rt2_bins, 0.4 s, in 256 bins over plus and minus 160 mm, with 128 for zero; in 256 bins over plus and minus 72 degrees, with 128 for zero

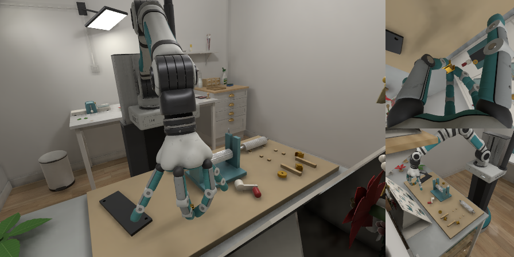R 733 -168 102, 23 -5 -97, 97 -7 24, 14, tips 0 -18 146, 98 -32 141, 7 12 146, -8 12 146, -100 -32 140. Base. Camera 1000 -302 373, -82 46 -34, 50 86 -6

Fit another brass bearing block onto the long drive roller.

0 105 164 181 147 94 87 255 128 128 128 127 128 129 129 127 128 128 128 128 129 128 128 128 128 128
